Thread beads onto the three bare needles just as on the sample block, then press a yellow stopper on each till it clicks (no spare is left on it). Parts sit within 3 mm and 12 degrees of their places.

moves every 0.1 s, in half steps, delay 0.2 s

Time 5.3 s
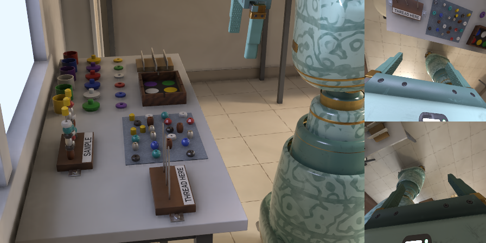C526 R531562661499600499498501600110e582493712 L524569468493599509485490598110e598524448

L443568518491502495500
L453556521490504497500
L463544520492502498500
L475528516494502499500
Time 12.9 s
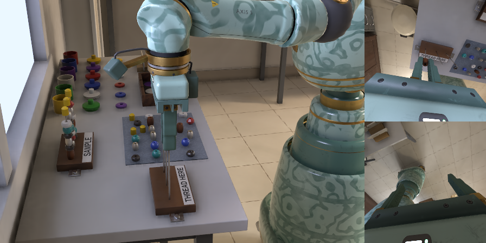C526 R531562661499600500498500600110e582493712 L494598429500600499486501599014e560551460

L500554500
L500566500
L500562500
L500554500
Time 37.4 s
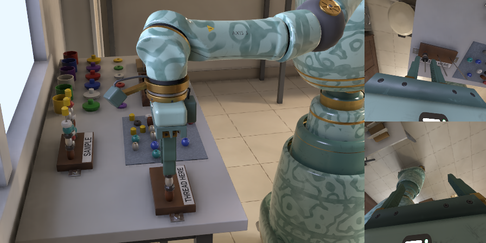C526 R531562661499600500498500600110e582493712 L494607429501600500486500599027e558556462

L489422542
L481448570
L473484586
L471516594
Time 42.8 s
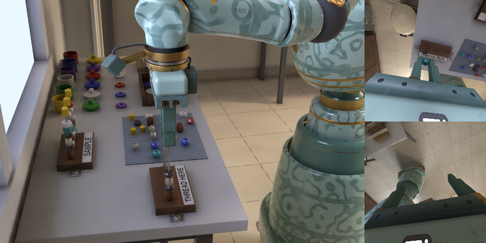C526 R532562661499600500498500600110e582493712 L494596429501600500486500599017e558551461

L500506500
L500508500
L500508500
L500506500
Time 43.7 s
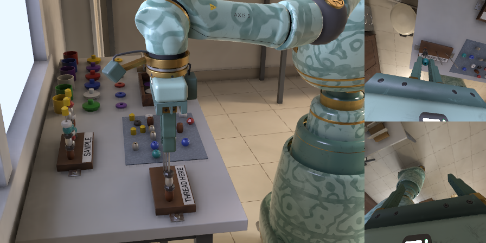C526 R532562661499600500498500600110e582493712 L494599429501600500486500599017e558552461

L500522500
L500544500
L500546500
L500536500
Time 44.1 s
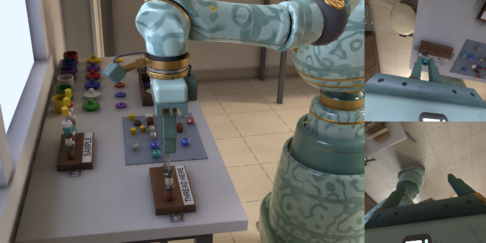C526 R532562661499600499498500600110e582493712 L494601430501600500486500599017e558553461

L500518500
hold
L500500500
hold
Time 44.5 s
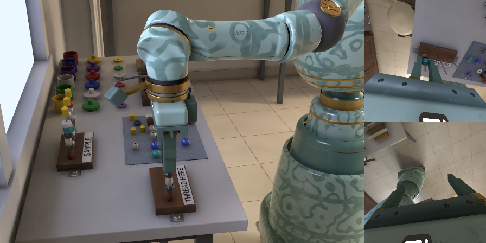C526 R532562661499600500498500600110e582493712 L494609430501600500486500599017e558556462

L500500500500500500513
hold
hold
hold
L502492501
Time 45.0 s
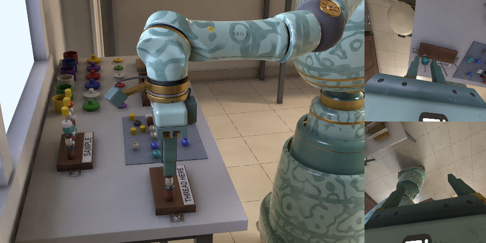C526 R532562661499600500498500600110e582493712 L494609430501600500486500599030e558556462

L502466501
L502436501
L504414514
L505406531
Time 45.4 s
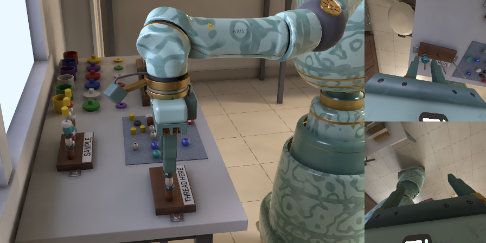C526 R531562661499600500498500600110e582493712 L494606430501600500486500599030e558555462

L506420557
L508444583
L510472598
L511496605
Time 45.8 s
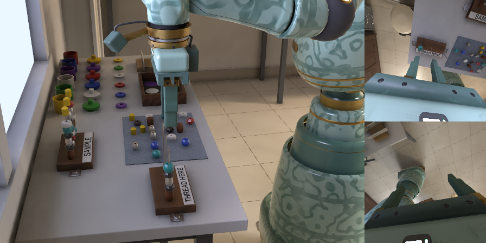C526 R532562661499600500498500600110e582493712 L494587436500600499486501599030e561550459

L510514607
L510524607
L510532607
L509538604
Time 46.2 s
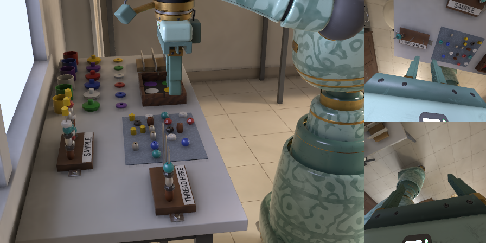C526 R532562661499600500498500600110e582493712 L496585458500600498486502599030e565549456

L508542602e486530517
L507546599
L508550597
L509552593
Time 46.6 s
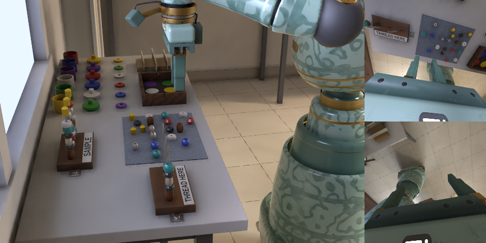C526 R532562661499600500498500600110e582493712 L497593481500600499486501599030e564553458

L508556590
L506560589e476548537
L507564585e480554542
L506566577
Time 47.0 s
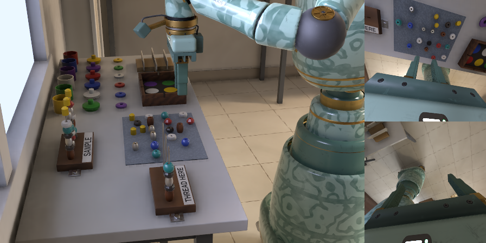C526 R532562661499600500498500600110e582493712 L498605502500600499486501599030e559561464

L505560556
L503550534
L503528515
hold
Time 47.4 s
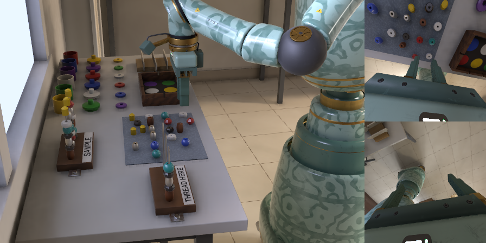C526 R532562662499600500498500600110e582493712 L499619518501600499486501599030e555572473

hold
hold
L500512500
L499522502
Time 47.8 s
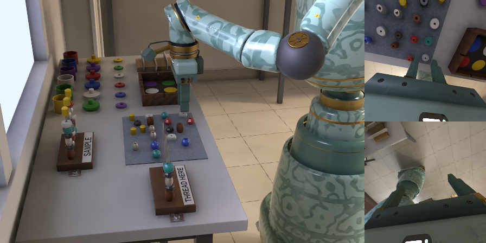C526 R532562661499600500498500600110e582493712 L500623520500600499486501599030e555574475

L499522502
L500518500
L501510498
hold
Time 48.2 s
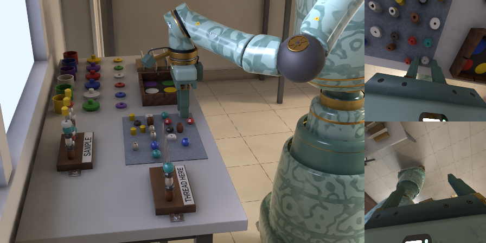C526 R532562661499600500498500600110e582493712 L499627520501600499486501599030e556576476

hold
L502500501500500500470
hold
hold
hold
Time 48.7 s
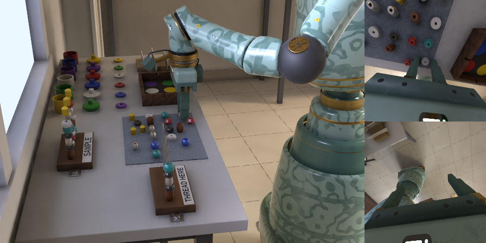C526 R532562661499600499498500600110e582493712 L500628520501600499486501599020e556577476

L499482497
L500452496
L501430478
L498422451e504456465
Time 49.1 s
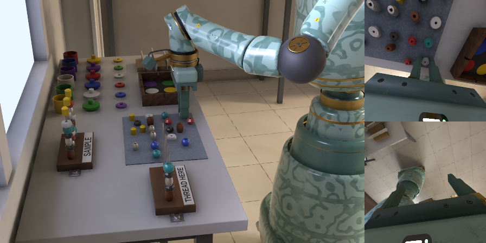C526 R532562661499600500498500600110e582493712 L500627520500600499486501599019e556576475

L496424431
L495430421
L494438414
L495444409
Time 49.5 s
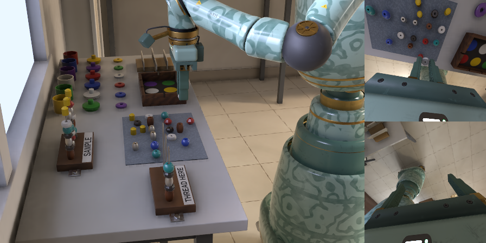C526 R532562661499600499498500600110e582493712 L499610510500600499486501599019e556566468

L494450406
L493454404e523472476
L493458401e520478481
L494464399e518480485
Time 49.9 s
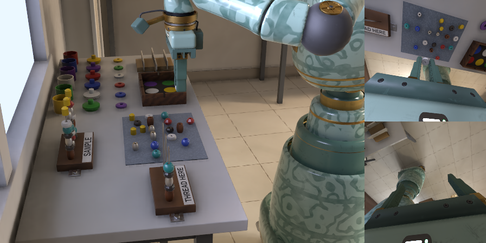C526 R532562661499600499498501600110e582493712 L498598491500600500486500599019e562556460

L492472398
L493478397
L491486396
L490496393
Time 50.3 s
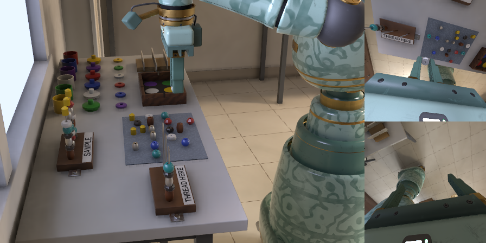C526 R532562661499600499498501600110e582493712 L496590468501600500486500599019e565552457

L489510395
L490524397
L494532411
L494534434
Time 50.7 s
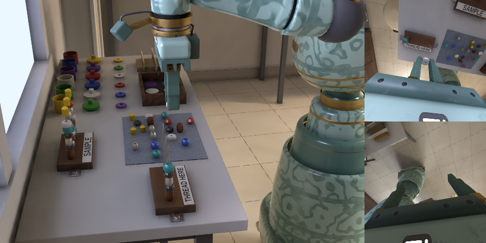C526 R532562661499600499498501600110e582493712 L495589445501600501486499599019e564550457

L495528460
L498514483
hold
hold
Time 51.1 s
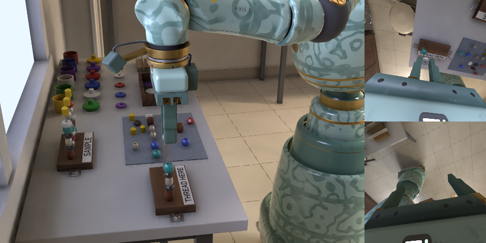C526 R532562661499600500498500600110e582493712 L494596430501600501486499599019e558551461

hold
hold
L500502500
L500506500
L500508500
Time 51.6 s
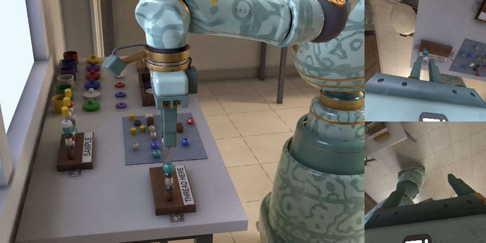C526 R532562661499600500498500600110e582493712 L494596430501600500486500599019e558551461

L500508500
L500508500
L502506501
hold
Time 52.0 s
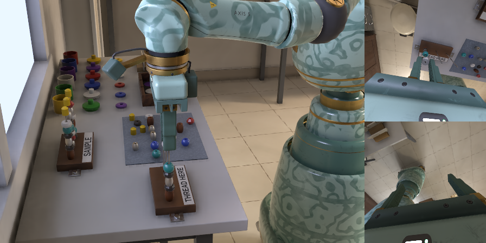C526 R532562661499600500498500600110e582493712 L494598429501600500486500599019e558552461

hold
hold
L500522500
L500544500
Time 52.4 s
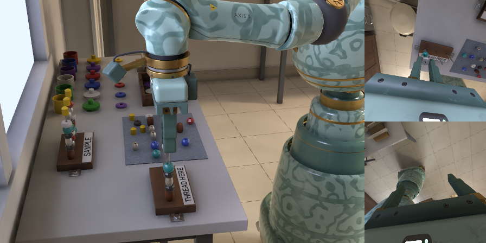C526 R532562661499600500498500600110e582493712 L494599430501600500486500599019e558552461

L500532500
L500508500499500502500
hold
hold
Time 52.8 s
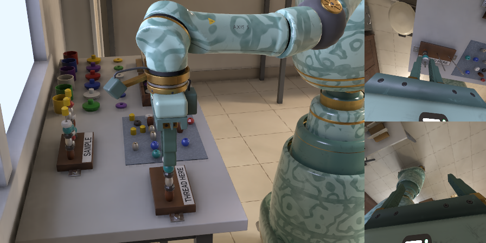C526 R531562661499600500498500600110e582493712 L494605429501600500486500599019e558555462

L500500500500500500510
L500500500500500500506
hold
hold
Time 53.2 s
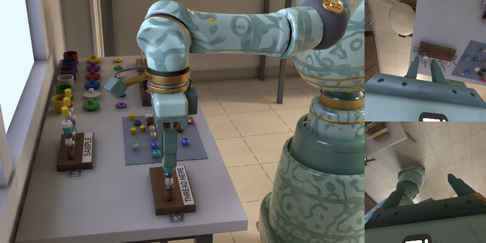C526 R532562661499600500498500600110e582493712 L494605430501600500486500599029e559555462

L502492501
L502466501
L501436505
L498418527
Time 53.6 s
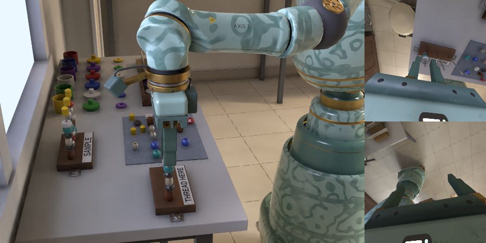C526 R531562661499600500498500600110e582493712 L494604430501600500486500599025e559555461

L494416550
L490438573
L487466594
L486496605
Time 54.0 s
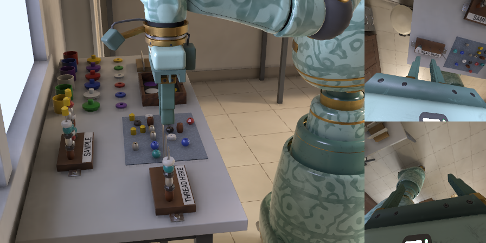C526 R532562661499600500498500600110e582493712 L493587437500600499486501599025e559550460

L485518607503500499500
L484534604e486528517
L485544602e481534521
L486552596e482536524
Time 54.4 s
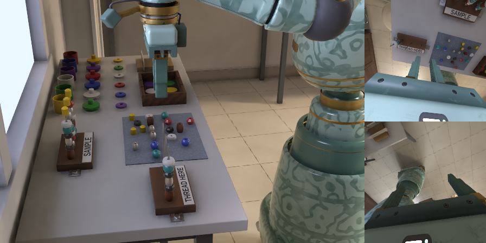C526 R532562661499600500498500600110e582493712 L489587459500600499486501599025e559550460

L486560591
L488566585
L488570581
L488576574
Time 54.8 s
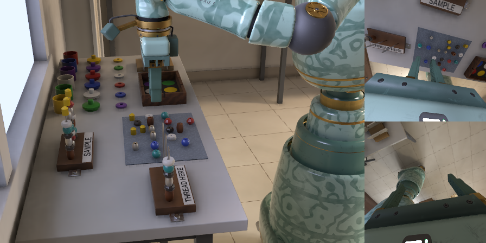C526 R532562661499600500498500600110e582493712 L485599480500600499486501599025e555558465

L489578567
L492566553
L495550536
L499528518
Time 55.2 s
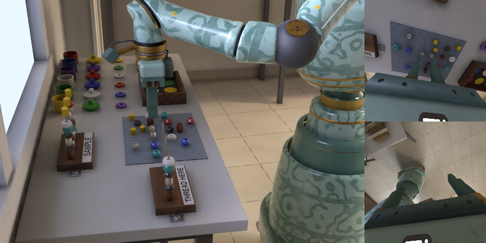C526 R531562661499600500498500600110e582493712 L483616496501600499486501599025e551568473

hold
L500498500
L500498500
L500500500500500500494
L500502500
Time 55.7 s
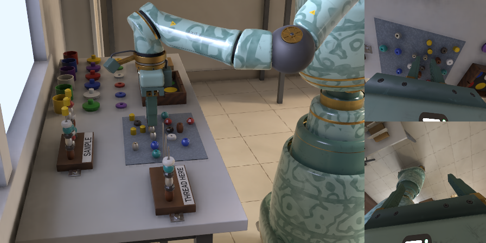C526 R532562661499600500498500600110e582493712 L482622499501600499486501599025e550572477

L500506500
L500516500
L500522500
L501522498e504516509
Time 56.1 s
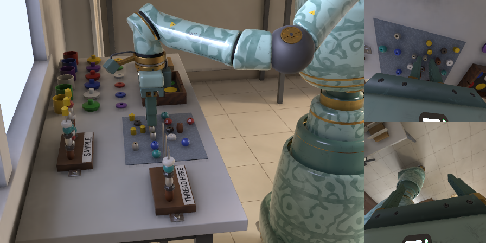C526 R532562661499600500498500600110e582493712 L482622499501600499486501599019e550572477

L500518500
L502512501
hold
hold
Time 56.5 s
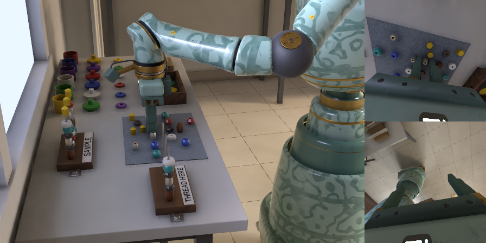C526 R532562661499600500498500600110e582493712 L482627499501600500486501599019e551575479

hold
L500498500500500500481
hold
hold
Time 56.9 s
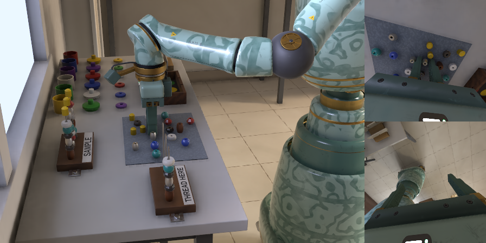C526 R532562661499600500498500600110e582493712 L482628499501600499486501599017e551575479

hold
L501484498
L501456498
L504432489
L506422469
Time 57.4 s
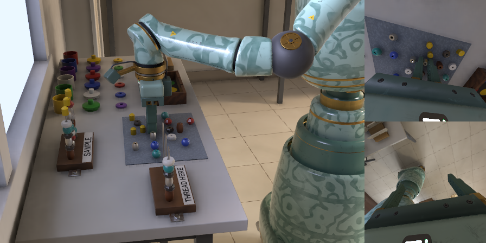C526 R531562661499600500498500600110e582493712 L482626499501600499486501599012e551575479

L510422450
L512430435
L512438426
L513446422
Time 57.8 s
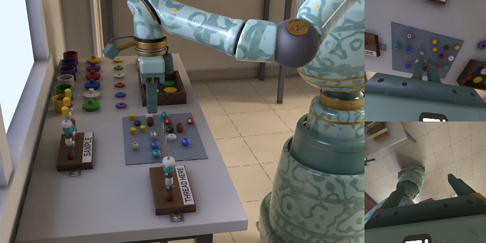C526 R532562661499600499498500600110e582493712 L483610493500600499486501599012e551566472

L516454417
L516460412e520478477
L514468411
L514478409
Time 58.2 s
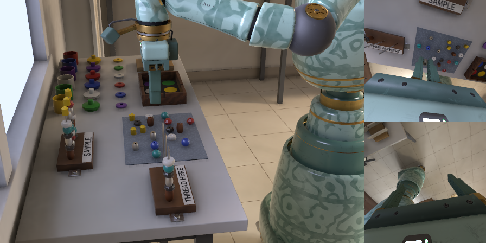C526 R532562661499600499498501600110e582493712 L486598475500600500486500599012e556558464

L515486407
L516498405
L514508416
L509516436
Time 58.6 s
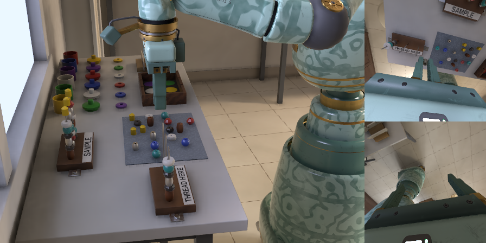C526 R532562661499600499498501600110e582493712 L490593455501600501486500599012e559554461

L507514460
hold
L501502498
L500500500
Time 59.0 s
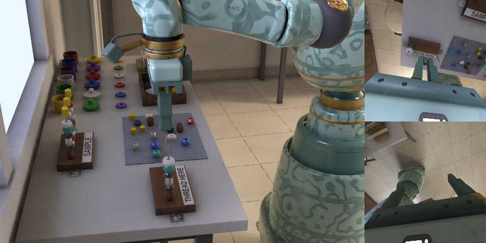C526 R531562661499600499498500600110e582493712 L492596441501600501486499599012e560554460

hold
L500500500
L502504501
L501506503
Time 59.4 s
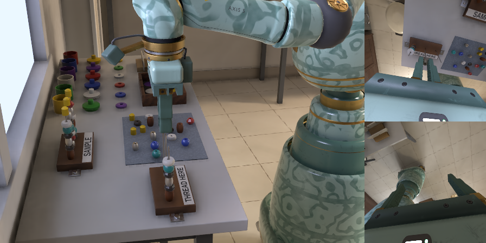C526 R532562661499600500498500600110e582493712 L492596440501600500486500599012e560554460

L500508500
L500508500
L502508501
L502506501
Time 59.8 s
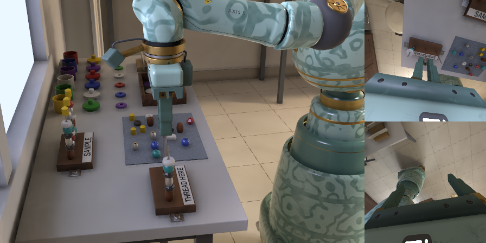C526 R532562661499600500498500600110e582493712 L492598440501600500486500599012e560555460

hold
hold
hold
L500526500
L500554500
